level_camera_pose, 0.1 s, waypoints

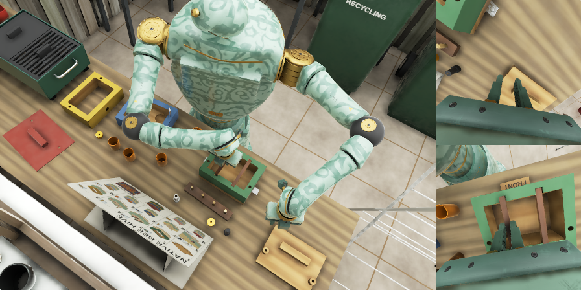R 100 1080 505, 10 98 16, 84 0 -54, 11. L 272 1077 283, 0 100 -1, 99 0 -15, 25. Base. Camera 1175, 6 88 47, 100 -7 0
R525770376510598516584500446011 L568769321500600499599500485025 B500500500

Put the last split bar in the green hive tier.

R525772376513597521584500446000 L568770321500600500599500485025 B500500501
